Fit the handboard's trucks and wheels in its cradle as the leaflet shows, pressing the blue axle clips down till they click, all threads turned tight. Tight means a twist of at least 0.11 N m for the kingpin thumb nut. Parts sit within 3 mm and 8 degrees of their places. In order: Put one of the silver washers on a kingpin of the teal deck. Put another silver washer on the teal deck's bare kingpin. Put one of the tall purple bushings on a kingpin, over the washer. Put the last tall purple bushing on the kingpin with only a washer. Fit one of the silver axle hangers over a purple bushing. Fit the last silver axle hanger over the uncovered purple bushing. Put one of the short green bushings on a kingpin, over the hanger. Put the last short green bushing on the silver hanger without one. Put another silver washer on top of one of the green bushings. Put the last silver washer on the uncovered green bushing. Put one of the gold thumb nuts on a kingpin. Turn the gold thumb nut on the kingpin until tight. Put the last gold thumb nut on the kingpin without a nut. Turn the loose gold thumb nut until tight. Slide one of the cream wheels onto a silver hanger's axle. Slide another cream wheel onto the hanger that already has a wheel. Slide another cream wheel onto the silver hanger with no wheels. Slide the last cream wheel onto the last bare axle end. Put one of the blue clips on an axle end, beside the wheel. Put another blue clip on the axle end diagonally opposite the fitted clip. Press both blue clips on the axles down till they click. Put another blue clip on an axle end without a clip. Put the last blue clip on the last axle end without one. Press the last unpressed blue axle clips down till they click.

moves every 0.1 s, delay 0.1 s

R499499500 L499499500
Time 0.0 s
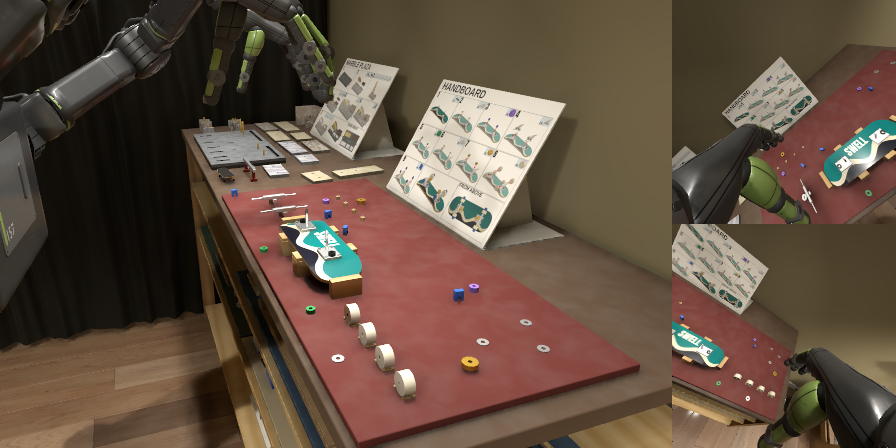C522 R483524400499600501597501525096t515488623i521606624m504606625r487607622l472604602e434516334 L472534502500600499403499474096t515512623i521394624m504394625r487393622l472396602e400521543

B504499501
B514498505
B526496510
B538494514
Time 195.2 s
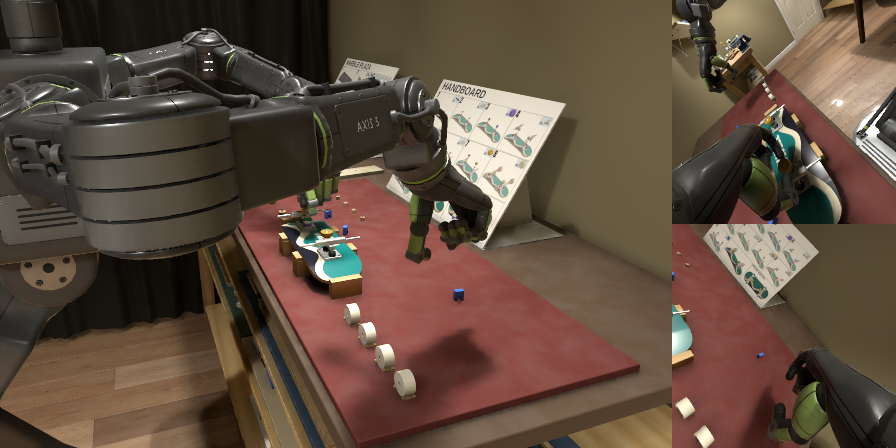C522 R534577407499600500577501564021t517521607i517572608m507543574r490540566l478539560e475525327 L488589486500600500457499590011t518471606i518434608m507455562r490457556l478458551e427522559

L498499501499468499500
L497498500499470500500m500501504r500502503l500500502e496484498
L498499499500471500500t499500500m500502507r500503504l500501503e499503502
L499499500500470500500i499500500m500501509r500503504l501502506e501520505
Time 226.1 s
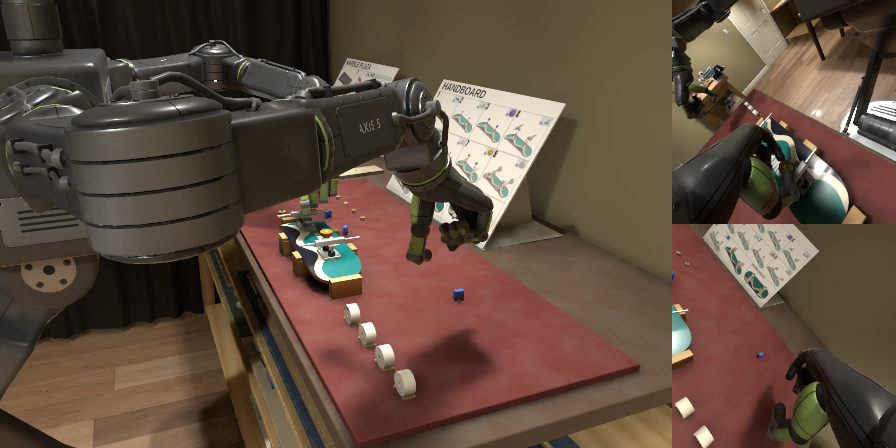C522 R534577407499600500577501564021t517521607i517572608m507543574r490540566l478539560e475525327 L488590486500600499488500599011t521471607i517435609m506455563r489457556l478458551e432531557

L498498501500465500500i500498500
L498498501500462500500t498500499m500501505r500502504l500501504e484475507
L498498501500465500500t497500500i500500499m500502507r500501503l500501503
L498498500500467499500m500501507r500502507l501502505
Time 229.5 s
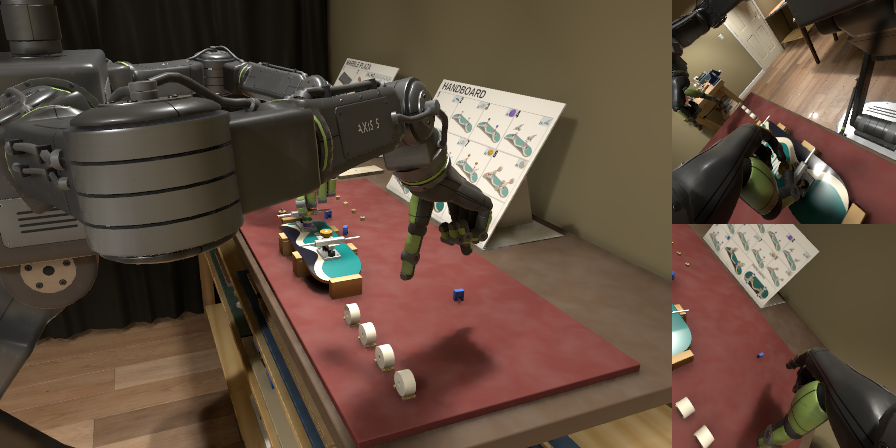C522 R534577407499600500577501564069t516489623i515604624m507543574r490540566l478539560e475526327 L487589486500600499504501600007t522469607i520439608m506455563r490457556l478459551e433534556

Lt495488494m500500499
Rt500512502i500494502 Lt497492496i501509495
Ri500489502 Lt499498499i500503499m500500501
Rt500513501i500488501 Lt500501500i500499500m500500501
Rt500510500i500489500 Lt500504500i500496500
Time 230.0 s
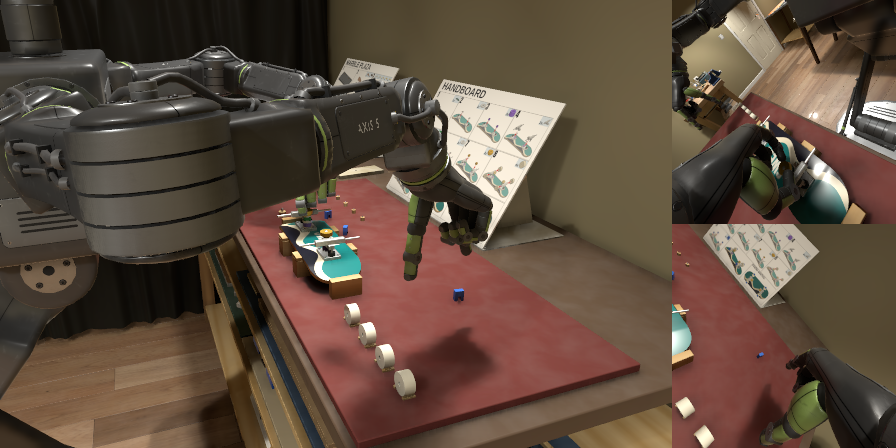C522 R534577407499600500577501564056t515498625i515596626m507543574r490540566l478539560e475526327 L487589486500600499504501600007t522469606i520439608m506455563r490457556l478459551e433534556

Rt500509499i500490499 Lt500505502i500495500
Rt500510500i500489500 Lt500503500
Rt500511500i500488500 Lt498501500i499498500m500501504r500502504l500501502
Rt500511500i500488500 Lt496500499i498499500m500500506r500501503l501502505
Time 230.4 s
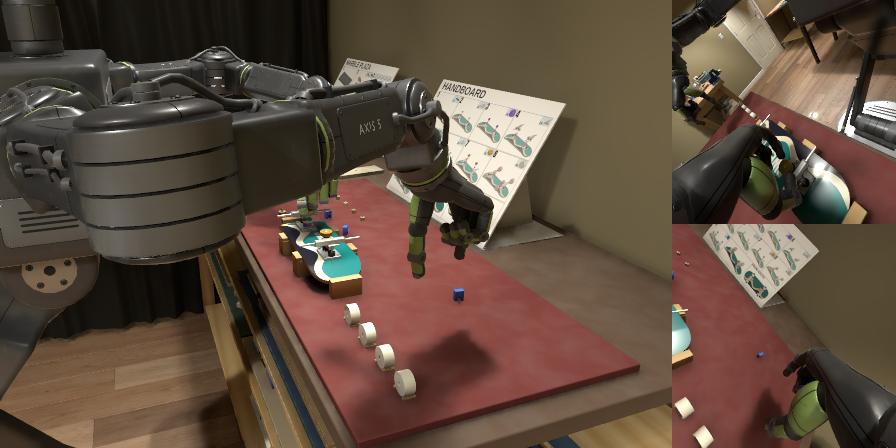C522 R534577407499600500577501564034t515512625i515581626m507543574r490540566l478539560e475526327 L488590486500600499504501600013t521473607i519434608m506455565r490458557l478459552e434534556

Rt500508500i500495500 Lm500500506r500502507l500501504
Rt500502500i500496500 Lm500500506r500500504
Rt500502500 Lt499500500m500501505r500500504l500500502
Rt500502499i500495499l501500499 Lr500500502
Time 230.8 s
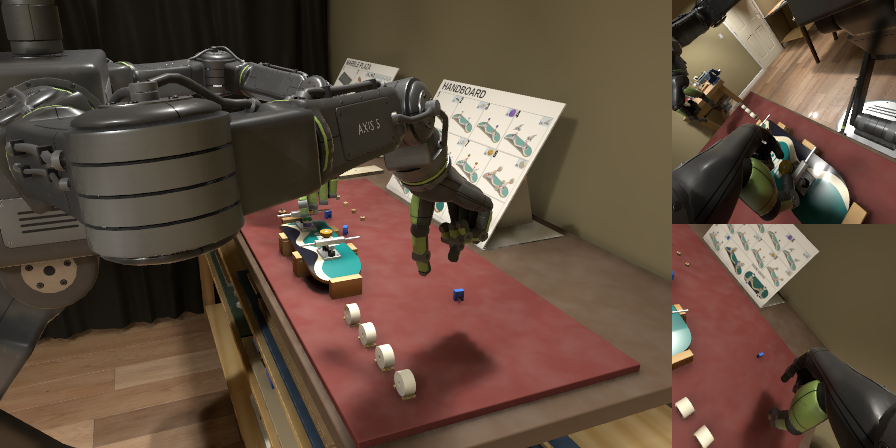C522 R534577407499600500577501564024t515519625i515574626m507543574r490540566l478539560e475526327 L487589486500600499503501600013t518473606i518433608m506456572r490459563l478460556e434534556

Rt501508499i501491499m500500497r500501498l501501498 Lr500500502
Rt500501500i500501500m499500500r500501500l501500500 Lr500500502l501500502
Rr500500501l500500501
Rm500500502 Lr500501501
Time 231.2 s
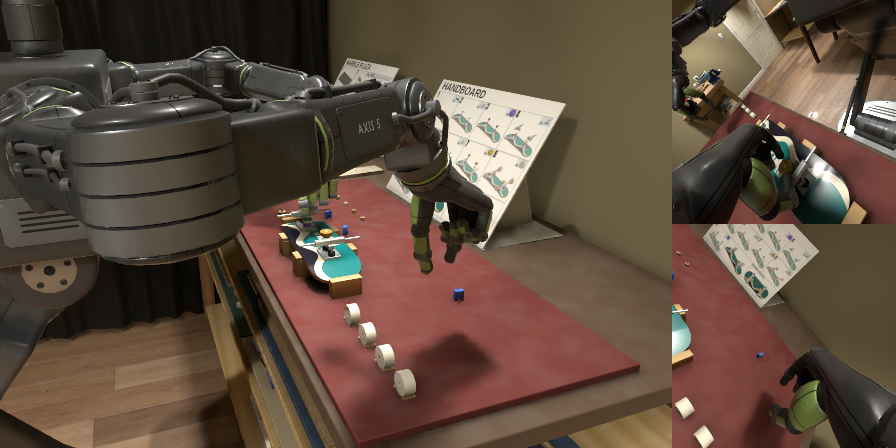C522 R534577407499600500577501564018t515523624i516570625m506543573r490541565l479539559e475526327 L487589486500600499503501600013t518473606i518433608m506457574r490459565l479460558e434534556

L499497501l500501501
L499490501
L499483502500499500500
L498483506500496500500
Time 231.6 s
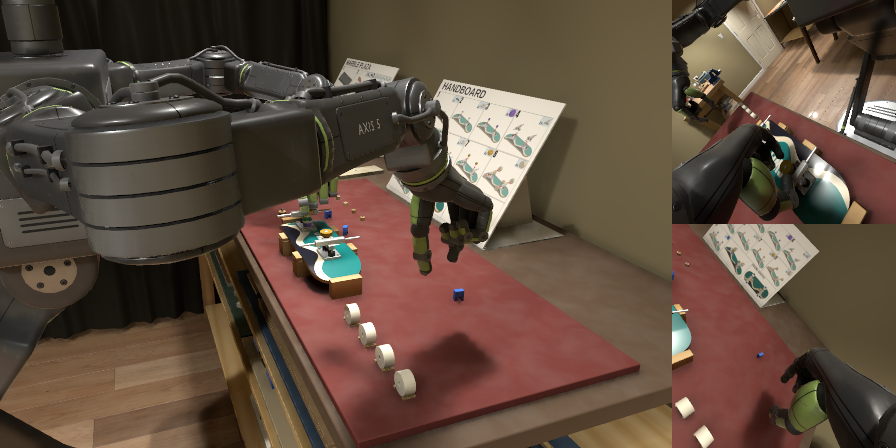C522 R534577407499600500577501564022t515521624i516573625m506543574r490540566l479539560e475526327 L488586486500600499503501600013t518473606i518433608m506457574r490460566l479461559e433532556

R498499500500499500500 L497487513500490500500
R497500497500495500500 L496490525500482500500e474490516
R495503492500489500500 L495493535500475500500e464489520
R491506484500481500500 L495493540500472500500
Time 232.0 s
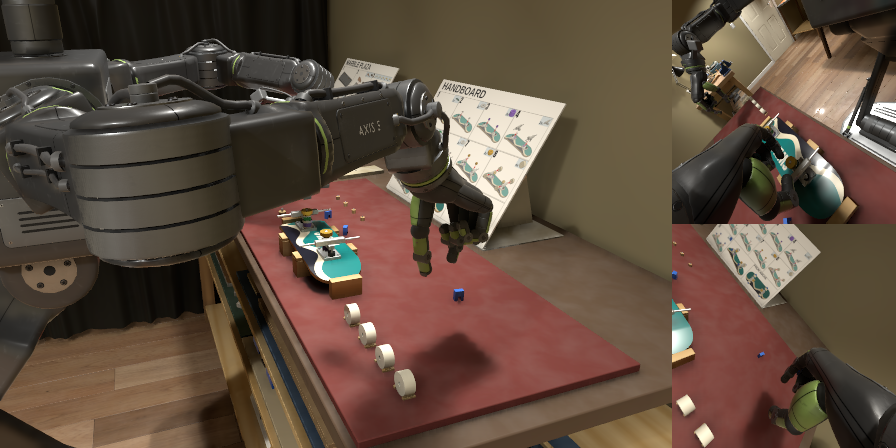C522 R533578406499600500573501568022t515521624i516573625m506543574r490540566l479539560e474526326 L487582494500600500483500599013t518473606i518433608m506456574r490460566l479461559e423528562

R488509477500474500500 L495494541500470500500
R487510474500470500500 L496493540500470500500
R487511473500468500500 L496493541500470500500
R488511474500467500500 L496493542500470500500
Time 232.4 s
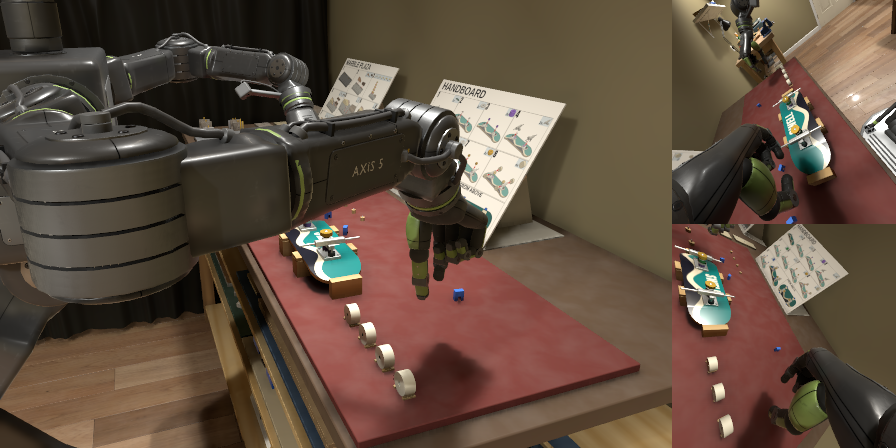C522 R528582396498600499541501591022t515521624i516573625m506543574r490540566l479539560e467531321 L485579511500600499442501582013t518473606i518433608m506456574r490460566l479461559e405527568

R488511474500467500500 L496493541500470500500
R487511473500467500500 L495493541500469500500e468496504
R487511474500468500500 L495493541501469500500
R489510478500472500500 L496493541501470500500
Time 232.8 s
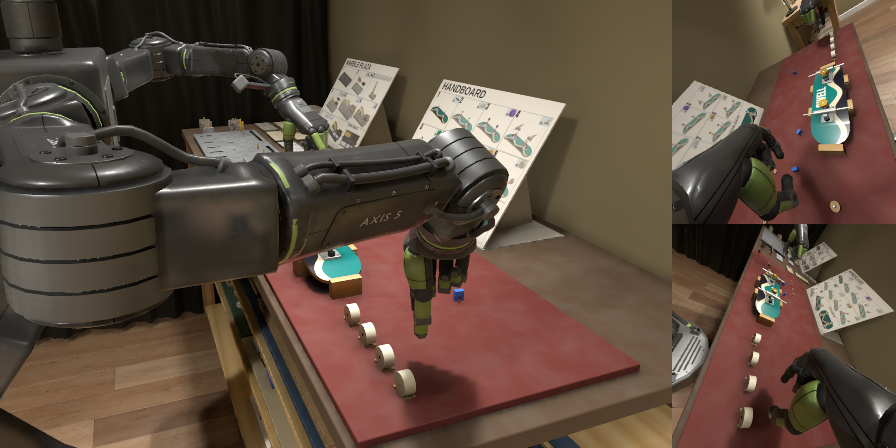C522 R523588383499600500489500599022t515521624i516573625m506543574r490540566l479539560e467532321 L483576531500600499410501543013t518473606i518433608m506456574r490460566l479461559e391527570

R492509483500478500500 L496494541500470500500
R495509489500486500500 L497494536500473500500
R497509495500493500500 L497496529500478500500
R498506498 L498501518501486500500
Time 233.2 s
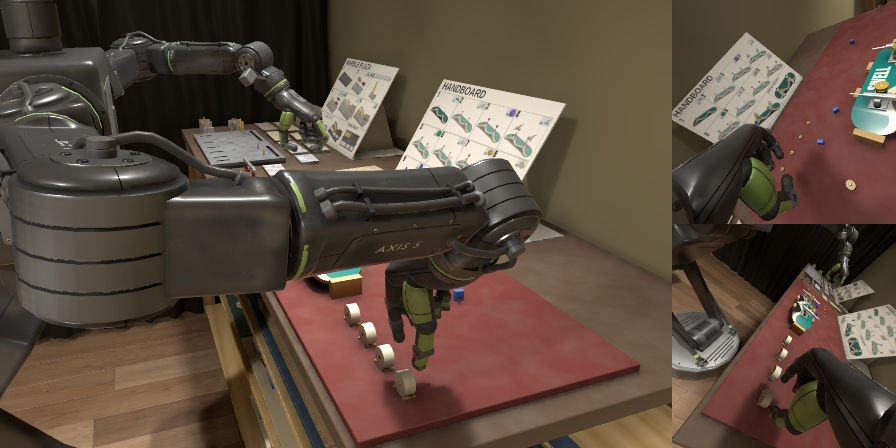C522 R521592378499600500467499594022t515521624i516573625m506543574r490540566l479539560e469533322 L481575546500600499400500505013t518473606i518433608m506456574r490460566l479461559e384528570

L498506509501493500500
L498505503
hold
hold
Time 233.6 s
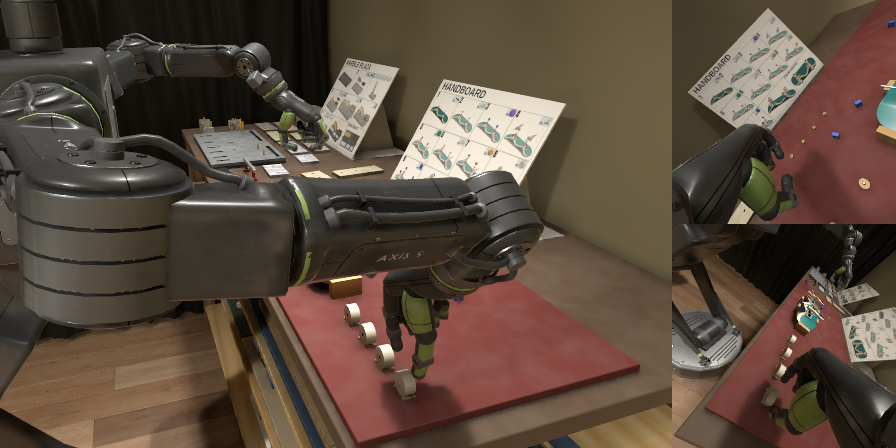C522 R521593378499600500466500594022t515521624i516573625m506543574r490540566l479539560e469533322 L481577549500600500400500499013t518473606i518433608m506456574r490460566l479461559e383528570

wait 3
L499499499
hold
R500499499
hold
R499499500
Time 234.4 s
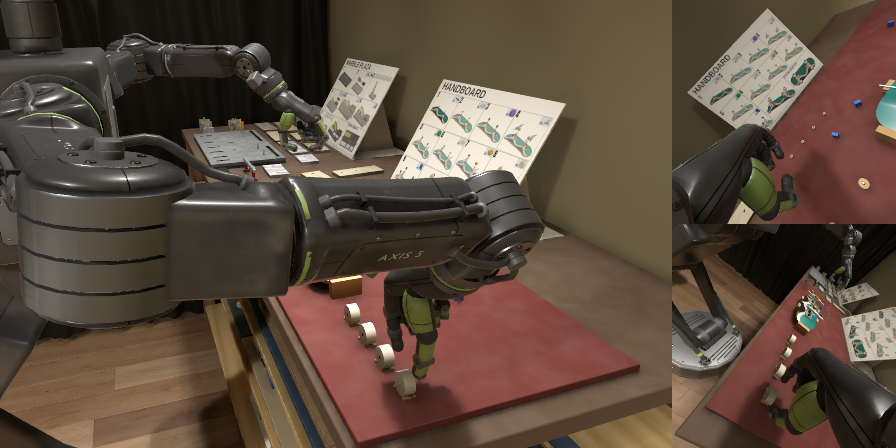C522 R521593378499600500466500594022t515521624i516573625m506543574r490540566l479539560e469533322 L481577549500600500400500499013t518473606i518433608m506456574r490460566l479461559e384528570

hold
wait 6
R498507501
R497516503
R497518503e503500503
